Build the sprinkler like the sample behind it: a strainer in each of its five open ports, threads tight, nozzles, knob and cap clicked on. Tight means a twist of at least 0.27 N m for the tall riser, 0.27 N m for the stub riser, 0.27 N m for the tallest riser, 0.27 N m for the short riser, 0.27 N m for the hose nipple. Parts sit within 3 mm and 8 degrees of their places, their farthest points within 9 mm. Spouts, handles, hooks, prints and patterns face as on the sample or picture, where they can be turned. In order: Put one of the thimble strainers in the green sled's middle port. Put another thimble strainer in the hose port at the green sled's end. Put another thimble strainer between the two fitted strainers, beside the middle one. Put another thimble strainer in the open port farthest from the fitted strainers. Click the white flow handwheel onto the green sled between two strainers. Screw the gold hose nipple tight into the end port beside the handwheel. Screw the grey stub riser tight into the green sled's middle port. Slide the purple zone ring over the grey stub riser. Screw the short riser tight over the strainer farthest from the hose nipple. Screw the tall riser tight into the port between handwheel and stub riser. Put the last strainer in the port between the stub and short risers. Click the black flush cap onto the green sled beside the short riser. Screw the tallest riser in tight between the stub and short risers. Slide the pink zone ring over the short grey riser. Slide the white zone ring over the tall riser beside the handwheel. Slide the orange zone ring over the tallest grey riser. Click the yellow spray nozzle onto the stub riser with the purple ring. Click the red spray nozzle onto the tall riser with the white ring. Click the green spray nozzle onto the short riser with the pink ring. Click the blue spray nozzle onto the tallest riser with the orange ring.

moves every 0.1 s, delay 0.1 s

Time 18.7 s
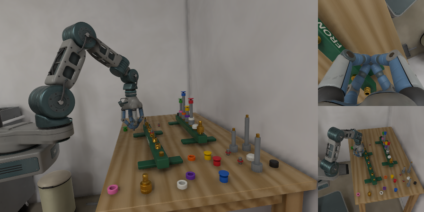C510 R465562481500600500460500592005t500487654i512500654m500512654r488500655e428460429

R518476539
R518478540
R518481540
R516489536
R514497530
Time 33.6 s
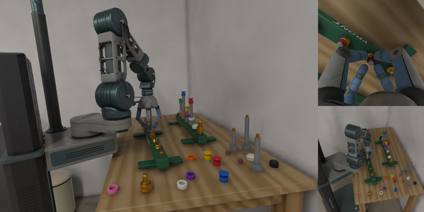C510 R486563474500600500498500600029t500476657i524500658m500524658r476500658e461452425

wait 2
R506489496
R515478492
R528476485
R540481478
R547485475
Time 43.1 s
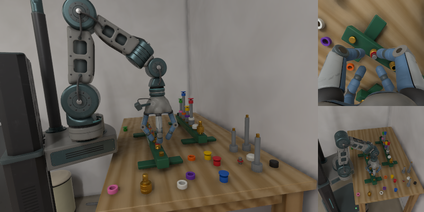C510 R501558418500600500497500600044t500468658i532500658m500531658r469500657e444452402

R549488499500498501500
R551492499500498500500
R551495499500498499500
R552497500500498499500
R552499500499498499500
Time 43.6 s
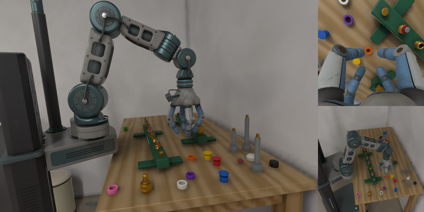C510 R531553416499600501493499600047t500467658i533500658m500533657r467500657e467456407

R552500500499498499500
R552501499500498499500
R552502499500498499500
R552503499500498499500
R552505500500497499500e541528507
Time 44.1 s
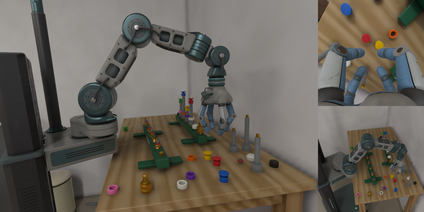C510 R560553414499600500489499599047t500467658i533500658m500533657r467500657e492466411

R551507499e542532507
R550509499499498499500
R545511500
R538515501500498499500
R523523500
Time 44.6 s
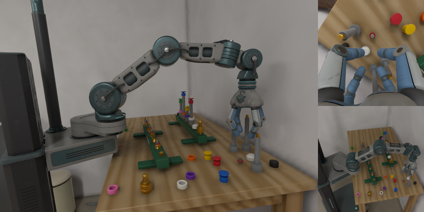C510 R584559413499600500485499599047t500467658i533500658m500533657r467500657e514485415

R509530500
R502531500
R500527500
R500516500
R500505500
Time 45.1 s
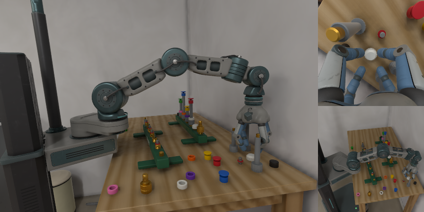C510 R587573413499600500484500599047t500467658i533500658m500533657r467500657e517491415

hold
hold
R500509500
R499518500
R500521500
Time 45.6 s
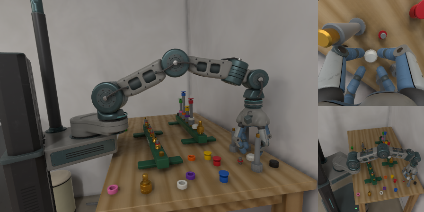C510 R587576412499600500484500599047t500467658i533500658m500533657r467500657e517492415

R500518500
R500510500
R500503500
Rt500505500i494500500m500496500r505500500
R500503500500500500500i495500500
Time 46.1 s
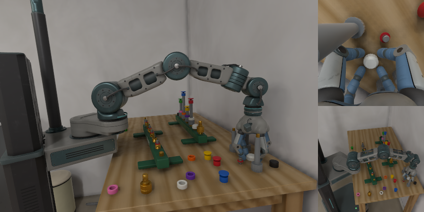C510 R587581412500600500484500599045t500468658i532500658m500532657r468500657e519494415

Rt500505500i494500500m500496500
Rt500505500i494500500m500496500r505500500
R500503501t500505500m500496500r505500500
Rt500505500i494500500m500496500r505500500
Rt500501500i498500500m500499500r501500500
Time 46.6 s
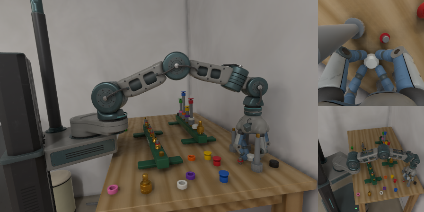C510 R587581412500600500485500599034t500475658i527500658m500528657r474500658e518494415

Rt500504498i493500497m500494498r506500497
Rt500508496i487500494m500488495r512500494
Rt500510495i483500492m500484493r516500493
hold
Ri485500493
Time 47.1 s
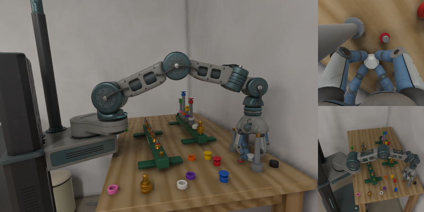C510 R587581412500600500484500599030t500477657i525500657m500526657r475500657e518494415

Rr514500494
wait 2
R500489501
R500474501e495491499
R499458501e492485499
R495451503e489479501
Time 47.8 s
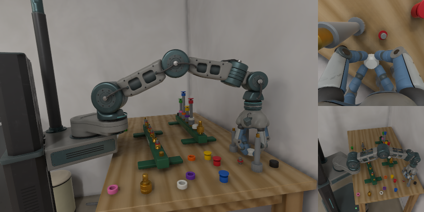C510 R587574413500600500484500599030t500477657i524500657m500526657r475500657e517492415

R483456512500501500500e482470503
R470464521500502500500e472464504
R461472526500503500500e466465504
R457479528500503501500
R456484530500503501500
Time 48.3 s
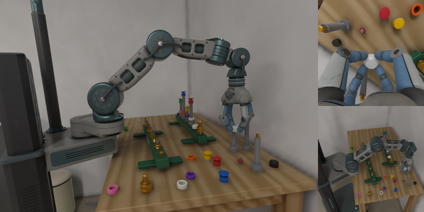C510 R573554423501600500488500599030t500477657i524500657m500526657r475500657e505476417

R455487531500503501500
R454489531501503501500
R454491531501504501500
R454493532500504501500
R454494532500503501500
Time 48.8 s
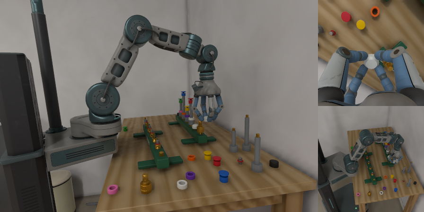C510 R550547440501600500494500600030t500477657i524500657m500526657r476500657e485462420

R453495532500503501500
R453496532500503501500
R454497533501503501500
R454498532501503501500t500508497i486501494r515501494
R453499532500503501500
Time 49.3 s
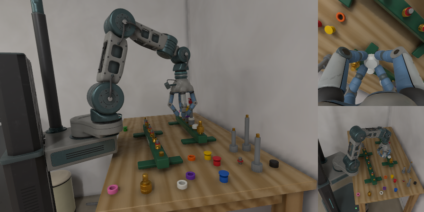C510 R525545458501600500500500600030t500477657i524500657m500526657r476500657e469455422

R453500533500503501500
R454501533500503501500
R454501531500503501500
R454503531500503501500
R455505531500503501500
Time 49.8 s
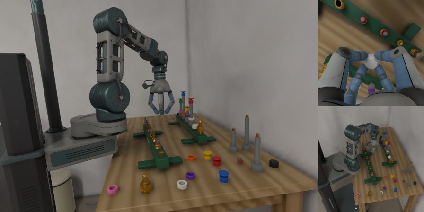C510 R501545477501600499506501600030t500477657i525500657m500526657r476500657e461452423

R458507530501503501500
R464509526501503501500e499503513
R476514516
R488517506
R497512503i486501494m499485493r515501493
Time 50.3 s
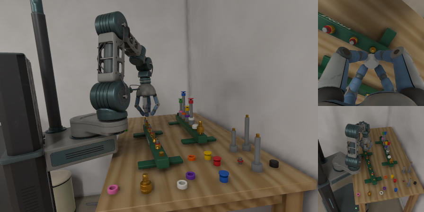C510 R483551490501600500511500599030t500477657i525500657m500526657r476500657e461453429

R500504501
hold
hold
hold
hold
R500513500t500516492i475501487m499474486r526501486
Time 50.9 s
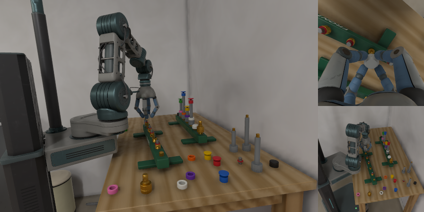C510 R483553490500600500510500599030t500477657i525500657m500526657r476500657e461453430

R500525500t500526485i461501474m499461474r539501473
R500524501t500529482i457501469m499457469r543501468
R500518500t500528483i457501470r542501469
R500513499i458501470r542501469
R500510500i458501470r542501469
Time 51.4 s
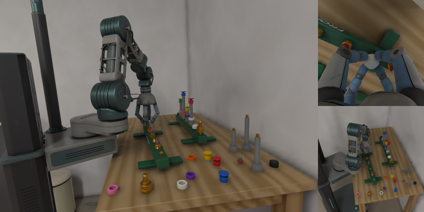C510 R483562490500600500510500599028t500478656i524500657m500525656r477500656e463455435

R500506500i458501470r542501469
hold
hold
R500503500
R500506500
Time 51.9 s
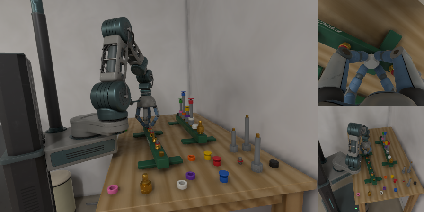C510 R483565490500600500510500599028t500478656i524500657m500525656r477500656e464455437

R500507500
R500510500
R500513500t500528482i457500468m500459470
R500515500
R500515500
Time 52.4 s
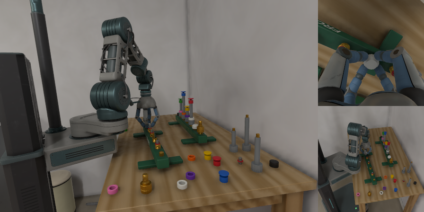C510 R483566490500600501510499599027t500478655i523500656m500524656r477500656e464455438

hold
hold
R500507500t500515493i476500487m500477488r523500487
R500501500t500500501i501500500m500501500r501500500
R500500500t500498500i502500500m500502500r498500500
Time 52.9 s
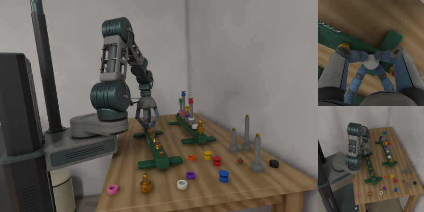C510 R483566490500600501510499599028t500477655i523500656m500525656r476500656e464455438

Rt500496500i504500500m500504500r496500500
Rt500496500i503500500m500503500r496500500
R500500500t500497500i503500500
Rt500497500i504500500r497500500
R500498499t500497501m500502501r497500501
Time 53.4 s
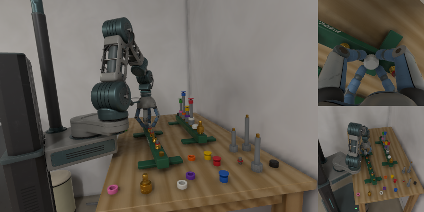C510 R483566490500600500510500599038t500472656i528500657m500529656r471500657e464455438

R501489498t500496502i503500501m500503501r497500501
R502479494t500502502i497500501m500498501r503500501
R505476478500499500500i497500501r505500500
R509480462500498500500t500505500i496500500m500496500
R511485451500497500500t500504500i496500500m500496500r504500500
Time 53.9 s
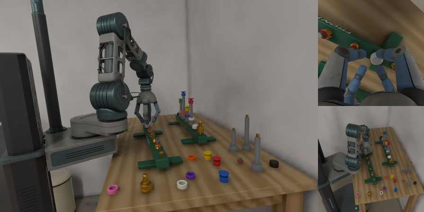C510 R485557481500600501509499600036t500473658i528500658m500528657r473500657e460453425

R512490447499496500500t500506497i492500497m500493497r508500497
R511494446499496500500t500501500i498500500m500498500r501500500
R510496446499497500500
R509497445499497500500r498500501
R508498445499496500500m500500501
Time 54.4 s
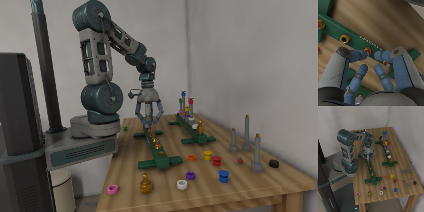C510 R489553454500600501503499600030t500475658i524500657m500525657r476500657e450452408

R507499446499496500500
R506500446499497500500
R505501445499497500500
R504501444499497500500e481497495
R503502445499496500500e486497497
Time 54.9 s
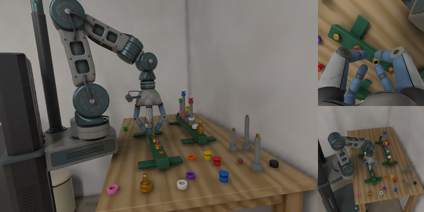C510 R491553424500600501496499600030t500475658i525500657m500525658r476500657e434452399

R503503445500496500500e490499497
R502504445500496500500
R500505445499497499500
R500506446499497499500
R499508446499497500500
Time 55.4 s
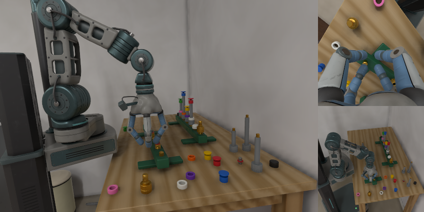C510 R490555394500600501490499599030t500475658i525500657m500525658r476500657e429452398

R499510450499497500500
R498512457499497500500
R499516472
R500518487499499499500
R501511497
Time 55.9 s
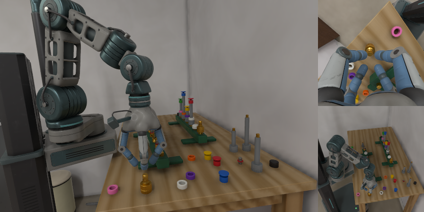C510 R489562372500600501485499599030t500475658i525500657m500525658r476500657e435453393

R500503500
hold
hold
R500509501
R500518501
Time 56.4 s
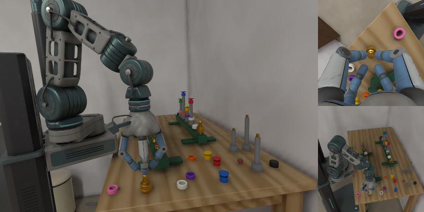C510 R489565372500600500484500599030t500475658i525500657m500525658r476500657e437454392

R500521500
R500518500
R500510500
R500503500
hold
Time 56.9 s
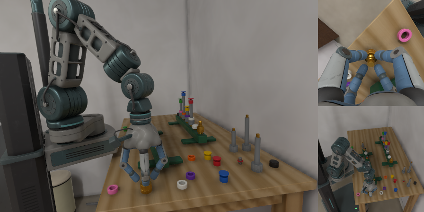C510 R489573372500600500485500599030t500475658i525500657m500525658r476500657e442455390

Rt500506500i495500500m500495500r504500500
hold
Rt500506500m500495500r504500500
Rt500506500i495500500m500495500r504500500
Rt500506500i495500500m500495500r504500500
Rt500506500i495500500m500495500r504500500
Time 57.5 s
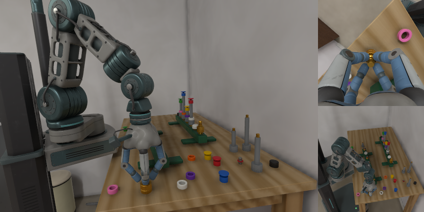C510 R489573372500600500485500599016t500483658i519500657m500518658r481500657e442455390

Rt500502499i495500500m500495500r504500500
Rt500500499i495500500m500500499r504500500
Rt500503498i499500499m500497498r501500499
Rt500508497i494500496m500491495r506500496
Rt500511495i488500493m500485493r512500493
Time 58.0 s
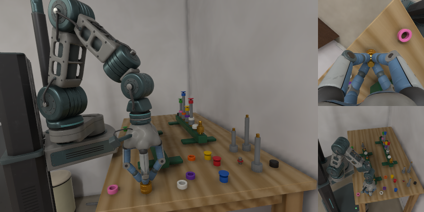C510 R489573372500600500485500599012t500485658i515500658m500517658r483500658e442455390

Rt500512494i485500491m500482491r515500492
hold
Rt500511495i486500493
Rm500484492
hold
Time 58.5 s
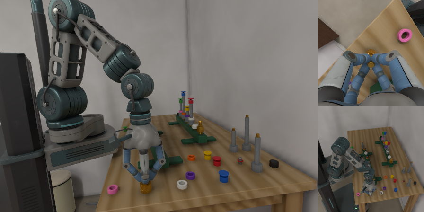C510 R489573372500600500485500599009t500487657i514500657m500515658r485500657e442455390

hold
R500487505500498500500t500518489i476500484m500472483r524500485
R501474512500495500500t500528481i463500471m500460469r537500472
R501468525500489500500t500530478i459500465m500456463r541500466
R501469536500484501500
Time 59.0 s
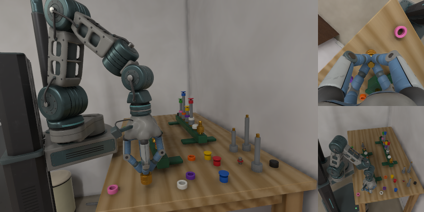C510 R489566375500600500479500598008t500488657i513500656m500515657r485500656e438454392

R501473542500482501500
R500478544500481500500
R499482545501480500500
R499484545501480501500
R499486544501481501500
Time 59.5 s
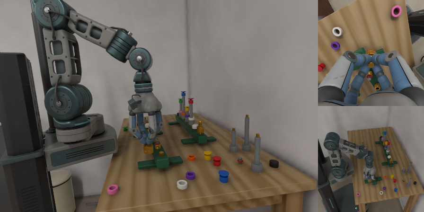C510 R490553399501600500446501584008t500488657i513500656m500515657r486500656e428452398

R499487544501481501500
R498489544500480500500
R498490544500480500500
R497490544501481501500
R497490544501481501500
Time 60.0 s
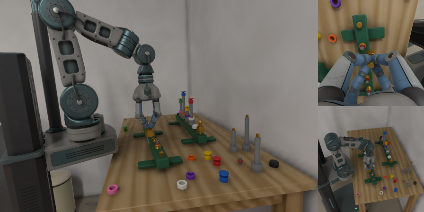C510 R490546423500600499419501559008t500488657i513500656m500515657r486500656e428452397

R496491544501481500500
R496492544501481500500
R495493543500481500500e519498512
R495493543500480500500
R493494543501481500500
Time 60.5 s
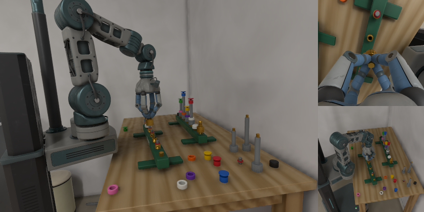C510 R489542447500600499404500527008t500488657i513500656m500515657r486500656e438452400

R495495544501481501500
R494495544501481501500
R493495543501481500500
R492496543500480500500
R492497543500480500500
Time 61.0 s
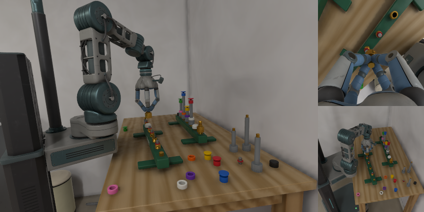C510 R486539471500600500401500490008t500488657i513500656m500515657r486500656e450452410

R492499543501481500500
R492499542501481500500t500529480i460501465m500456462r540501466
R491501543501481500500
R490503543500481500500
R490507540500482500500
